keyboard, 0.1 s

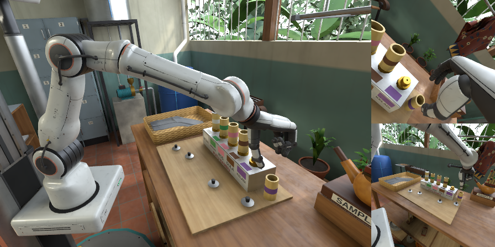R 255 390 549, 20 98 -6, 87 -15 46, 72, tips 21 19 177, 34 113 178, 9 113 178, -14 57 93, -31 56 84. Base. Camera 568, -3 42 91, 100 7 0

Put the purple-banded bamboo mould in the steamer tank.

> f11 s2
